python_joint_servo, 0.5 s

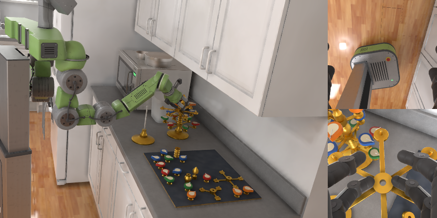R joints 10 -7 84 50 47 -95 100, 681 -218 257, 75 19 -64, 25 -97 0, 38, tips 18 -27 146, 18 26 146, -18 19 145, -18 -19 145. L joints 76 -38 87 62 124 143 -144, 164 532 35, 0 0 -100, 98 -21 0, 126, tips 18 74 147, 18 -74 147, -18 -74 147, -18 74 147. Torso joints 764. Base. Camera -496 -1610 893, 57 74 -35, 81 -57 13
right.servo_j([0.168, -0.120, 1.474, 0.867, 0.829, -1.666, 1.738])
right.gripper.move(0.038)
right.move_thumb(0.018, -0.027, 0.146)
right.move_index(0.018, 0.026, 0.146)
right.move_middle(-0.018, 0.019, 0.145)
right.move_ring(-0.018, -0.019, 0.145)
left.servo_j([1.331, -0.669, 1.520, 1.077, 2.163, 2.494, -2.519])
left.gripper.move(0.126)
left.move_thumb(0.018, 0.074, 0.147)
left.move_index(0.018, -0.074, 0.147)
left.move_middle(-0.018, -0.074, 0.147)
left.move_ring(-0.018, 0.074, 0.147)
torso.move(0.764)
base.move(0.000, 0.000, 0.000)

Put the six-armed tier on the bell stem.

right.servo_j([-0.128, -0.339, 1.643, 1.044, 0.669, -1.807, 2.043])
right.move_index(0.018, 0.026, 0.147)
right.move_middle(-0.018, 0.003, 0.139)
right.move_ring(-0.018, -0.003, 0.139)
left.servo_j([1.332, -0.678, 1.539, 1.063, 2.168, 2.488, -2.514])
torso.move(0.762)
